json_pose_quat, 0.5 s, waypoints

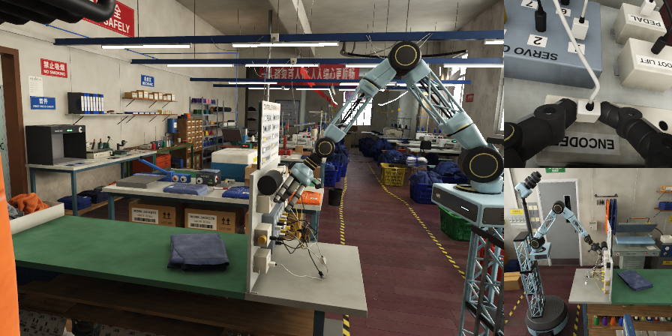R 811 -86 343, 60 1 -80, -1 100 1, 16, tips 0 -22 175, 30 95 176, 0 17 177, -30 104 173. Base. Camera 876 1412 702, 4 -99 -15, -100 -5 3
{"arm": {"position": [0.811, -0.086, 0.343], "rotation": [0.319, -0.003, 0.948, 0.007], "gripper": 0.016, "thumb": [0.000, -0.022, 0.175], "index": [0.030, 0.095, 0.176], "middle": [0.000, 0.017, 0.177], "ring": [-0.030, 0.104, 0.173]}, "base": [0.000, 0.000, 0.000]}

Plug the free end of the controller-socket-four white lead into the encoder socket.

{"arm": {"position": [0.817, -0.087, 0.342], "rotation": [0.322, -0.005, 0.947, 0.007], "gripper": 0.001, "thumb": [0.000, 0.000, 0.166], "middle": [0.000, -0.014, 0.162], "ring": [-0.030, 0.108, 0.170]}}
